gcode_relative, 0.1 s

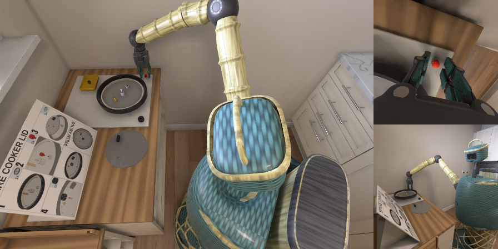R 755 -474 850, -1 0 -100, -87 -49 1, 34. Base. Camera 117 228 1672, 24 -49 -84, -89 -46 1

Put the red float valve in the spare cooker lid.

G91 G1 X0.7 Y-0.2 Z-2.0
